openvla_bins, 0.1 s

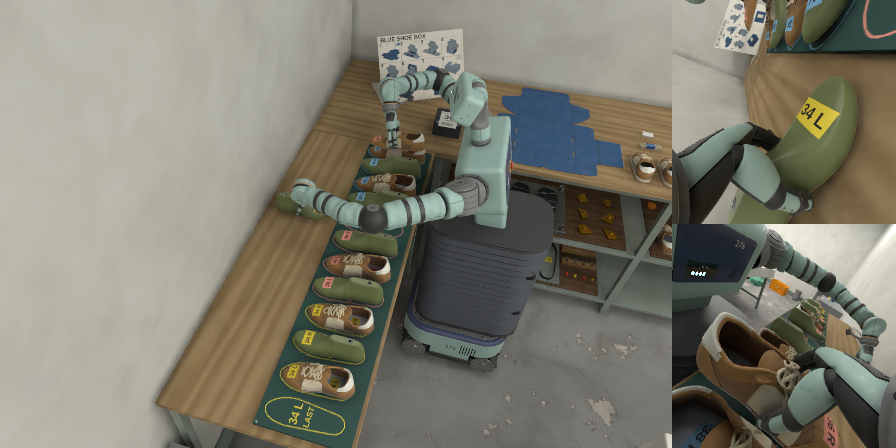R 240 -333 2046, 27 73 63, -28 68 -67, 57, tips 13 7 105, 18 77 106, 4 77 106. L -133 -65 1925, -34 59 73, -25 69 -68, 56, tips 13 -3 105, 18 -73 106, 4 -71 106. Base. Camera 1348, 1 -70 -72

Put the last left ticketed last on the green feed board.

128 128 128 128 128 128 135 128 128 128 128 128 128 128 128 128 128 128 128 128 128 128 126 129 115 126 128 136 127 128 132 127 128 128 128
